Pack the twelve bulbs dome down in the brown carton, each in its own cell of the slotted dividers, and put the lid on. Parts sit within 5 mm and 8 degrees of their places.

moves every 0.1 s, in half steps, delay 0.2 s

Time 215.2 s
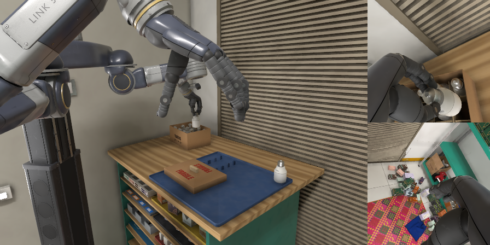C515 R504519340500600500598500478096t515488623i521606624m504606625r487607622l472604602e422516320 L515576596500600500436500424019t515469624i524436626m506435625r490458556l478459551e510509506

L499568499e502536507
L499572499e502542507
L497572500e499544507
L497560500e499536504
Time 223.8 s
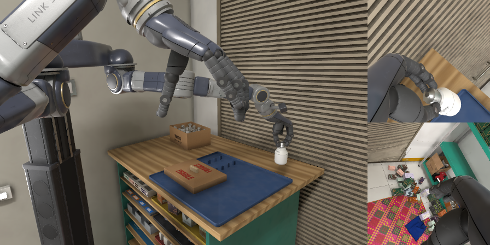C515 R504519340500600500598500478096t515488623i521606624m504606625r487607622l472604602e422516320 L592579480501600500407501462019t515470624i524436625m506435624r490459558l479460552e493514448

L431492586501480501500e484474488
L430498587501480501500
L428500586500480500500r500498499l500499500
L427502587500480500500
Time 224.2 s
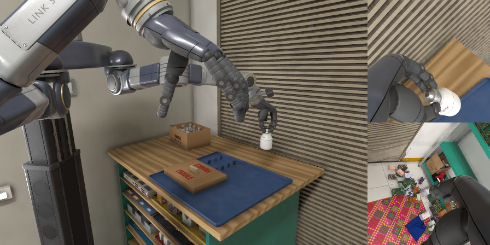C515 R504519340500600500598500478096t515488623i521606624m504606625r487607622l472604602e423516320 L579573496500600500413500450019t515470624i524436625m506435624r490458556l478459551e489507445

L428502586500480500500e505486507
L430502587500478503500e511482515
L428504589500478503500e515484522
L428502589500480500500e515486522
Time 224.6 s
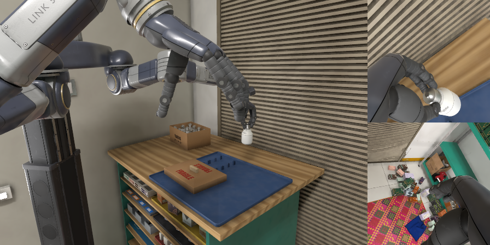C515 R504519340500600500598500478096t515488623i521606624m504606625r487607622l472604602e422516320 L564573514500600500422500437019t515470624i524436625m506435624r490457556l478458551e490503446

L430502587500480500500e518488525
L430502587500480500500e523490531
L428502589500480500500e526492537
L427502587501480501500e528494544
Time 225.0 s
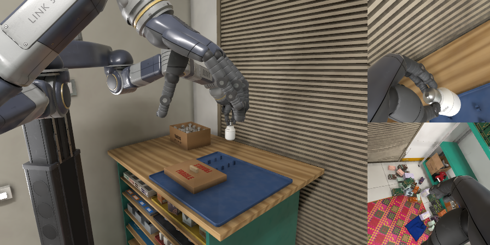C515 R504519340500600500598500478096t515488623i521606624m504606625r487607622l472604602e422516320 L548574533500600500433500426019t515470624i524436625m506435624r490457556l478458551e494499452

L427502587501478501500e528496544
L428502586500478500500
L428502586500480500500
L430502587500480500500e530504565
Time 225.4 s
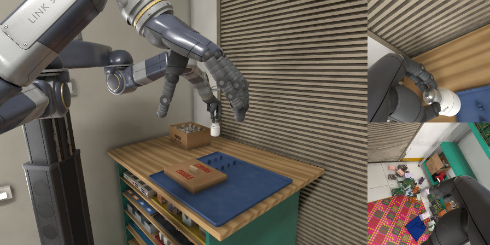C515 R504519340500600500598500478096t515488623i521606624m504606625r487607622l472604602e422516320 L533575552500600500446500416019t515470624i524436625m506435624r490457556l478458551e500498463

L428502589500480500500e529504572
L428502586500480500500e525504574
L429500584500480500500e522508574
L432500581500480500500e518510573
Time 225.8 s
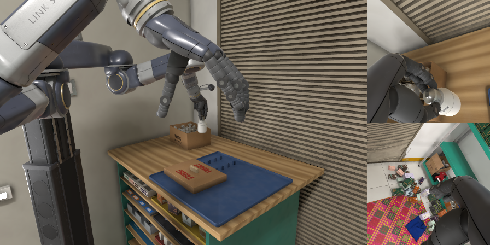C515 R504519340500600500598500478096t515488623i521606624m504606625r487607622l472604602e422516320 L517575571500600500459500409019t515470624i524436625m506435624r490457556l478458551e506499478

L441502568501482501500e511510566
L456502549503488500500
L476500527501494499500
L492498509500498500500
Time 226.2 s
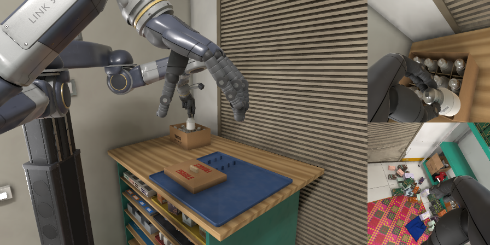C515 R504519340500600500598500478096t515488623i521606624m504606625r487607622l472604602e422516320 L504576587500600500472500404019t515470624i524436625m506435624r490457556l478458551e509500493

hold
hold
L497500500
hold
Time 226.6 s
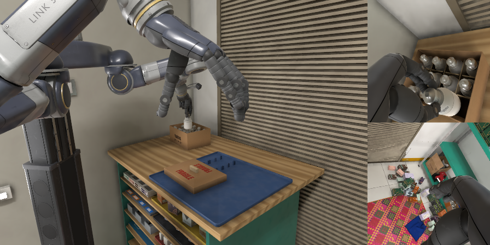C515 R504519340500600500598500478096t515488623i521606624m504606625r487607622l472604602e423516320 L503575589500600500474500404019t515470624i524436625m506435624r490457556l478458551e509501494

L497512500500500497500
L497534497498500496500
L496556499498500496500
L497572500m499504499e508546512
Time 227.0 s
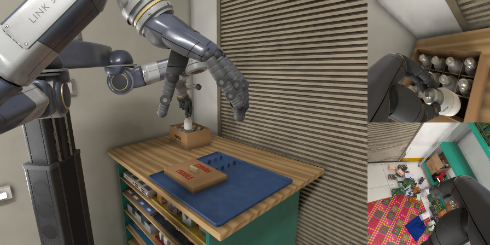C515 R504519340500600500598500478096t515488623i521606624m504606625r487607622l472604602e422516320 L503579589501600500474500404019t515470624i524436625m506435624r490457556l478458551e510503495

L499576501497500500500e506546514
L500574506493500502500e503538530
L499562510487500502500e501528538
L499544513483500504500e498514544
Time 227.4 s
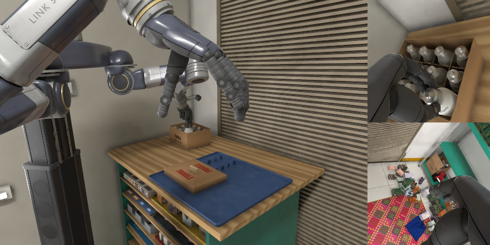C515 R504519340500600500598500478096t515488623i521606624m504606625r487607622l472604602e423516320 L503595589501600497474497404019t515470624i524436625m506435625r490457556l478458551e511512499

L499530510486500504500e497510533
L500524503e499510513
L499518499
L499506499
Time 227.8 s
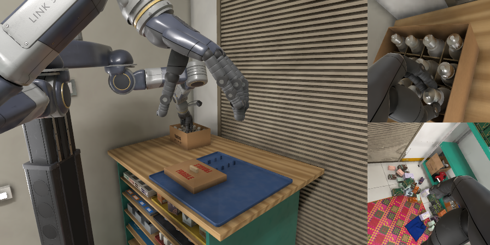C515 R504519340500600500598500478096t515488623i521606624m504606625r487607622l472604602e422516320 L503604590499599487474487404019t515470624i524436625m506435625r490457556l478458551e511515506

hold
hold
Lt500495499i500503499m500502500
L499500504t501500500i500501500m500501500
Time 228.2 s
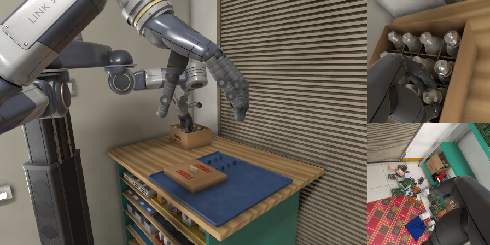C515 R504519340500600500598500478096t515488623i521606624m504606625r487607622l472604602e422516320 L503604590499599488474488404019t515470624i524436625m506435625r490457556l478458551e511516506

Lt500501500i500498500m500498500
Lt500502500i500497500m500497500
Lt500502500
hold
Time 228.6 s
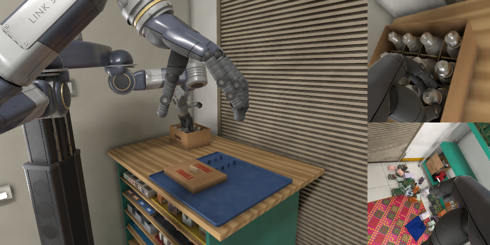C515 R504519340500600500598500478096t515488623i521606624m504606625r487607622l472604602e423516320 L503604591499599488474488404023t515472624i524434625m506433625r490457556l478458551e511516506

Lm500501500
hold
Lt500501500i500499500m500501500r500500503l500500502
Lm500499500r500502506l501502505
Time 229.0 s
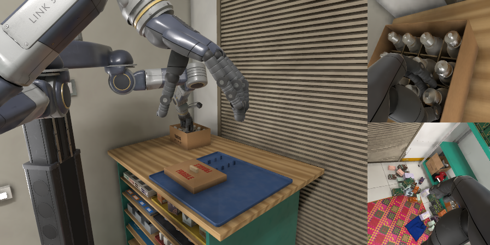C515 R504519340500600500598500478096t515488623i521606624m504606625r487607622l472604602e422516320 L503604591499599488474488404025t515473624i524433625m506433625r490457556l478458551e511516506

Lm501499500r500501504l500501503
L499500499i499500500r500502505l501502505
Lr500501504
Lr500502503
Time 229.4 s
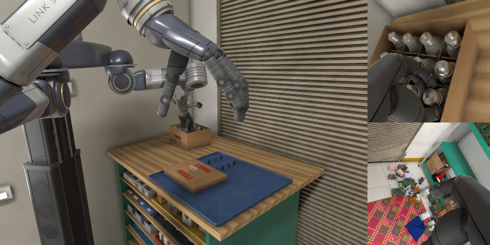C515 R504519340500600500598500478096t515488623i521606624m504606625r487607622l472604602e422516320 L503604591499599488474488404027t515474624i524432625m506432625r490458561l478460556e511516506

Lr500500502l500500502
Lr500500502
L497496500
L497476500
L499458501
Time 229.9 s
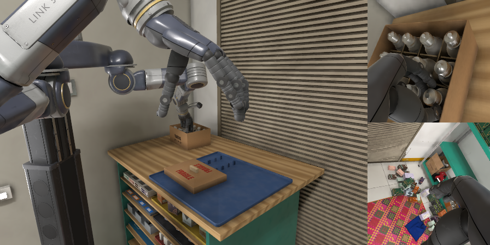C515 R504519340500600500598500478096t515488623i521606624m504606625r487607622l472604602e422516320 L503604590499599488474488404027t515474624i523432625m507432625r490460566l478461560e511516506

L497468500e502512483
L497488500e503560470
Le499584472
Le493588472
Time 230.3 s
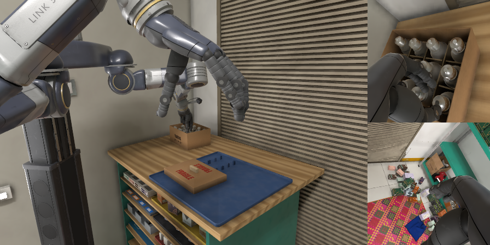C515 R504519340500600500598500478096t515488623i521606624m504606625r487607622l472604602e422516320 L503598591499599488474488404027t515474624i523432625m507432625r490460566l478461560e511520502

Le486590477
Le481586483
Le475584489
Le468582493
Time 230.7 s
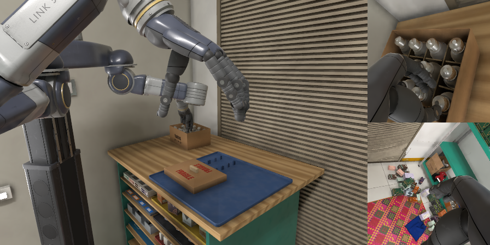C515 R504519340500600500598500478096t515488623i521606624m504606625r487607622l472604602e422516320 L503598591499599488474488404027t515474624i523432625m507432625r490460566l478461560e508539498

Le463580496
Le459578504
Le455574508
Le452568511
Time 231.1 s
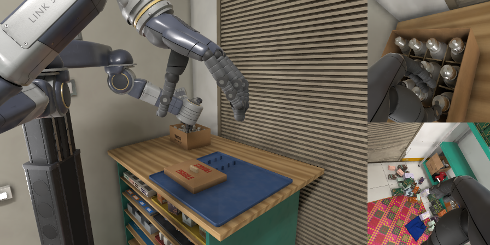C515 R504519340500600500598500478096t515488623i521606624m504606625r487607622l472604602e422516320 L503598591499599488474488404027t515474624i523432625m507432625r490460566l478461560e500556497

Le451562515
Le449556518
Le447550523
Le446546524
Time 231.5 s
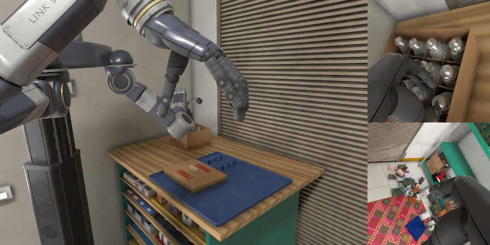C515 R504519340500600500598500478096t515488623i521606624m504606625r487607622l472604602e423516320 L503598591499599488474488404027t515474624i523432625m507432625r490460566l478461560e490570501

Le448540525
L499478489500502500500e467522516
L500444470501506499500e497502503
L500440443504512498500e498504482
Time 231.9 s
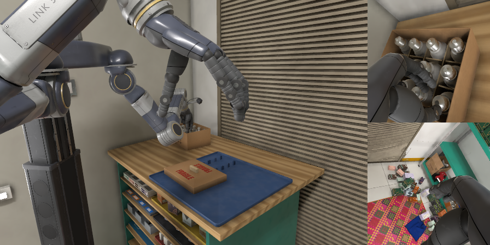C515 R504519340500600500598500478096t515488623i521606624m504606625r487607622l472604602e423516320 L503597590498599488473488404027t515474624i523432625m507432625r490460566l478461560e479578505

L500466416504518498500
L500488401504522498500
L500498398504522498500
L500500398504522498500
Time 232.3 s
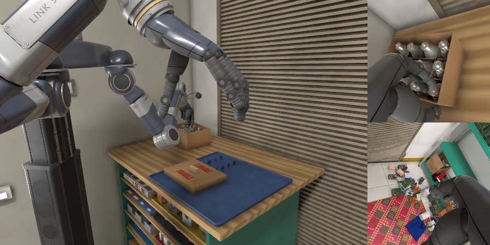C515 R504519340500600500598500478096t515488623i521606624m504606625r487607622l472604602e423516320 L504588573499600492462492408027t515474624i523432625m507432625r490460566l478461560e474583497

L502500399504522498500
L502500399503522500500
L502500399503522497500
L500502398503522497500
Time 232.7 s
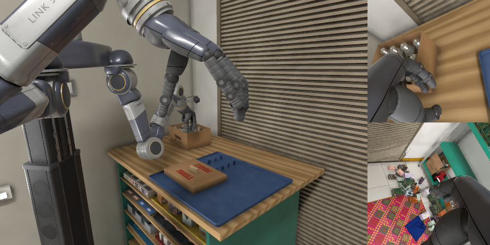C515 R504519340500600500598500478096t515488623i521606624m504606625r487607622l472604602e423516320 L504588551498600496447496415027t515474624i523432625m507432625r490460566l478461560e455590490

L499500400503522497500
L500500401503522497500
L502500399503522497500
L502500399503522497500
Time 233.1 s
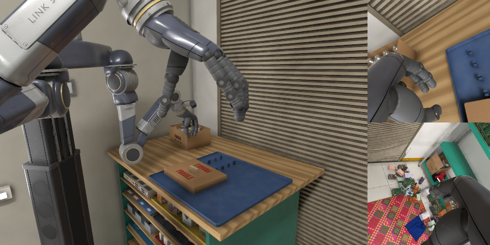C515 R504519340500600500598500478096t515488623i521606624m504606625r487607622l472604602e423516320 L505588528500600500434500425027t515474624i523432625m507432625r490460566l478461560e435593494

L502500399503522497500
L502506402503522497500
L502516405503520497500
L500540428501516496500
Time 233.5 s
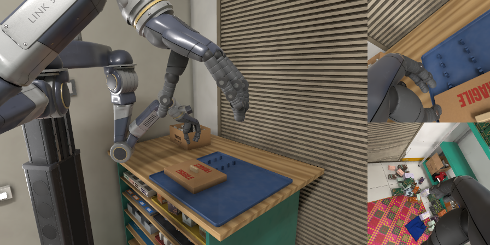C515 R504519340500600500598500478096t515488623i521606624m504606625r487607622l472604602e423516320 L506589506503600503422504437027t515474624i523432625m507432625r490460566l478461560e428592501

L499568459500510497500
L498576485
L497564497
L497540503
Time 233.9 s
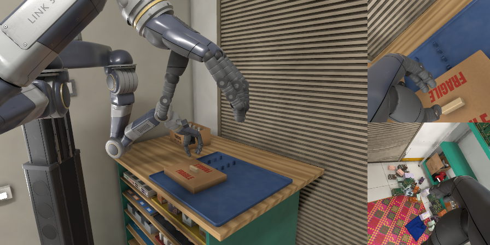C515 R504519340500600500598500478096t515488623i521606624m504606625r487607622l472604602e423516320 L506601495505600504418506444027t515474624i523432625m507432625r490460566l478461560e420590511

hold
L499502501
hold
hold
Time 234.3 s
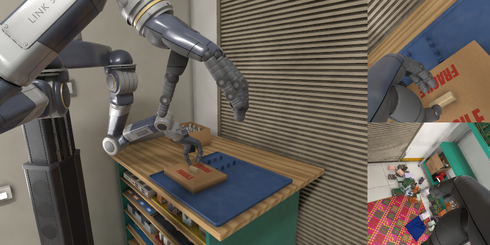C515 R504519340500600500598500478096t515488623i521606624m504606625r487607622l472604602e423516320 L506606495505600503418506444027t515474624i523432625m507432625r490460566l478461560e418589513

L500510503
L500528503
L497538503
L497538503e491492519
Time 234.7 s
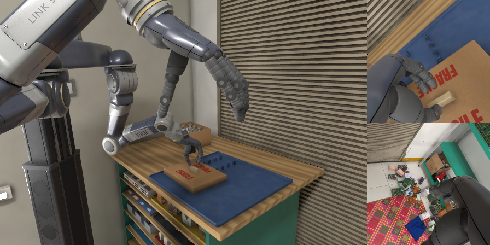C515 R504519340500600500598500478096t515488623i521606624m504606625r487607622l472604602e423516320 L506609495505600503418506444027t515474624i523432625m507432625r490460566l478461560e417588514

L499526501
hold
L499502501
L499500501i500501500
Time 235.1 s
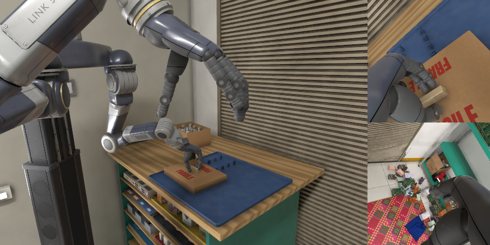C515 R504519340500600500598500478096t515488623i521606624m504606625r487607622l472604602e423516320 L506615495505600503418506444027t515474624i523432625m507432625r490460566l478461560e415587517

Lt500495500i500505500m500505500
hold
Li500505500m500505500
Lt500496500i500505500m500505500
Li500505500m500505500
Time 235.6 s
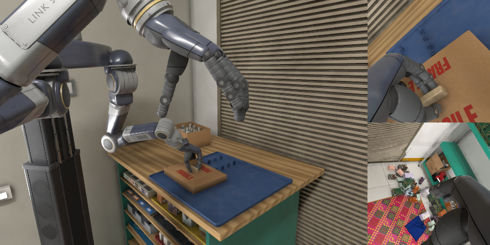C515 R504519340500600500598500478096t515488623i521606624m504606625r487607622l472604602e423516320 L506615495505600503418506444018t515470624i523437626m507437625r490460566l478461560e415587517

Lt500496500i500506500m500505500
Lt500496500i500506500m500505500
Lt500499500i500502500m500501500
Lt501491497i499504498m499504498r500500499l501500499
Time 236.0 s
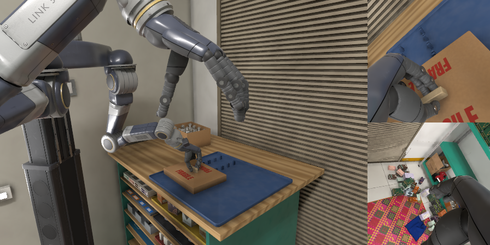C515 R504519340500600500598500478096t515488623i521606624m504606625r487607622l472604602e423516320 L506615495505600503418506444010t515467625i524442626m507442626r490460566l478461560e415587517

Lt502483494i498508496m499507496r500500497l501500497
Lt502479492i498510495m499509495
Lr500500497l501500497
Lt502480492i498511496m500510495r500500497l501500498
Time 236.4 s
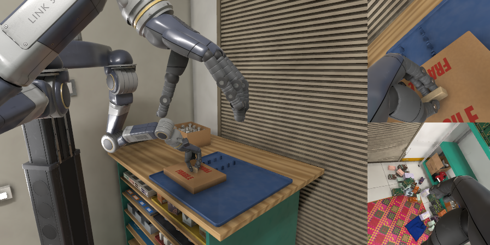C515 R504519340500600500598500478096t515488623i521606624m504606625r487607622l472604602e423516320 L506615495505600503418506444007t515465624i523443625m506443625r490460564l479461557e415587517

Ll500500498
L499484501r500500497l500500498
L499462501
L499436501r500499497l500499498
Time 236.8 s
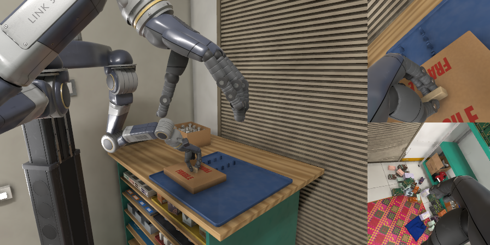C515 R504519340500600500598500478096t515488623i521606624m504606625r487607622l472604602e423516320 L506614495505600503418506444007t515465624i523443625m507443625r490460560l479461555e416587516

L499414501
L500404503
L500402503r500499498l500499498
L498412520
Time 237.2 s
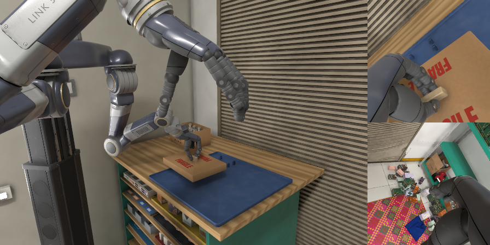C515 R504519340500600500598500478096t515488623i521606624m504606625r487607622l472604602e423516320 L506597495505600503418506444007t515465624i523443625m507443625r490459558l479460553e423591508

L497430551500502500500
L496458577500504500500r499499499l500499500
L495482595
L494496602500504500500
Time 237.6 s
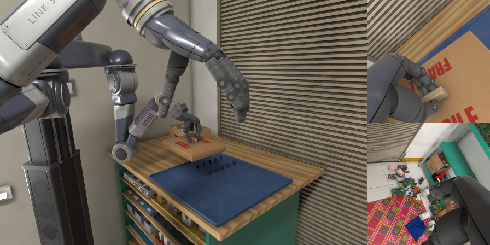C515 R504519340500600500598500478096t515488623i521606624m504606625r487607622l472604602e423516320 L506582504505600503417506445007t515465624i523443625m507443625r490458556l478459551e433593496

L496498604
L497500602501504499500
L497500599
L497498599503504500500
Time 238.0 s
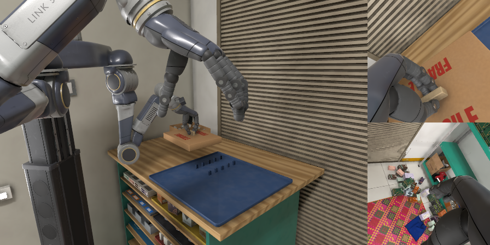C515 R504519340500600500598500478096t515488623i521606624m504606625r487607622l472604602e423516320 L505581526505600502415506447007t515465624i523443625m507443625r490458556l478458551e438593493

L495498601e599484492
L494498602500504500500e602478509
L495500601e594472528
L496498588503502500500
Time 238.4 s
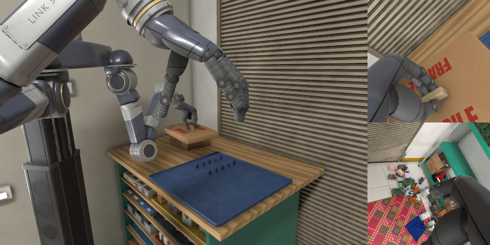C515 R504519340500600500598500478096t515488623i521606624m504606625r487607622l472604602e423516320 L505581548505600502414506450007t515465624i523443625m507443625r490458556l478458551e458589492

L495498565503502500500
L496498540
hold
hold
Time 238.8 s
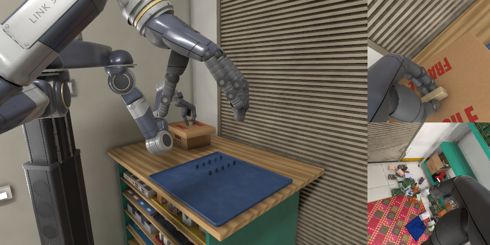C515 R504519340500600500598500478096t515488623i521606624m504606625r487607622l472604602e423516320 L504581563505600503413506451007t515465624i523443625m507443625r490458556l478458551e470585499

hold
L497500500
hold
L499502501
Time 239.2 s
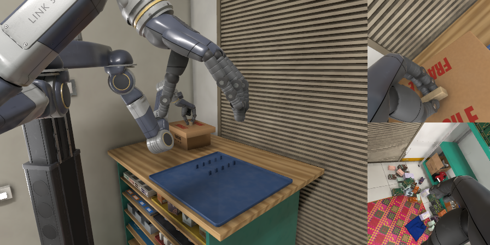C515 R504519340500600500598500478096t515488623i521606624m504606625r487607622l472604602e423516320 L504581563505600503413506451007t515465624i523443625m507443625r490458556l478458551e470585499

hold
L497500500
hold
hold
L499500526
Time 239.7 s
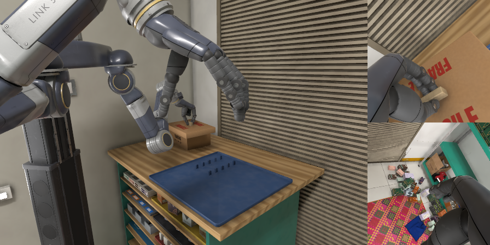C515 R504519340500600500598500478096t515488623i521606624m504606625r487607622l472604602e423516320 L504581563505600503413506451007t515465624i523443625m507443625r490458556l478458551e470585499

L497500554501500499500
L496502580506500497500
L495502595507500495500
L494502602506500497500
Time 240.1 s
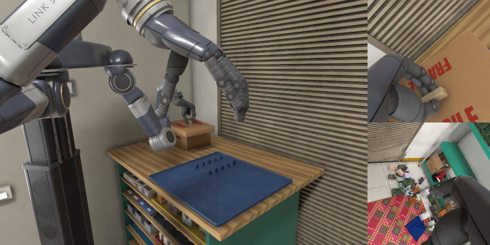C515 R504519340500600500598500478096t515488623i521606624m504606625r487607622l472604602e423516320 L504581573506600505413508451007t515465624i523443625m507443625r490458556l478458551e474582504

L493500604506500497500
L493500604507500495500
L495502601508498497500e514466559
L496508585508498497500e510472546
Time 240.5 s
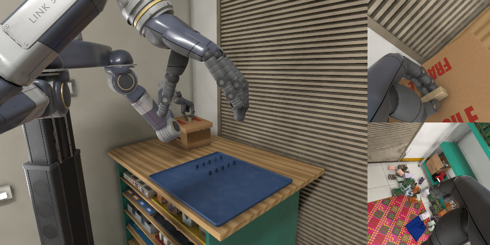C515 R504519340500600500598500478096t515488623i521606624m504606625r487607622l472604602e423516320 L503582596509599508413512452007t515465624i523443625m507443625r490458556l478458551e479575519

L496514567
L496522537504500498500
L496526513
L499522504501500499500
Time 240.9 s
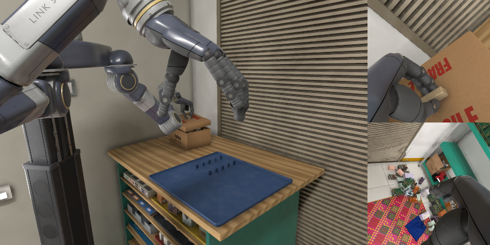C515 R504519340500600500598500478096t515488623i521606624m504606625r487607622l472604602e423516320 L503585611510599512414515452007t515465624i523443625m507443625r490458556l478458551e480571527

L502514507
L502510510499498501500
L501508511496498502500
L502510510489500503500
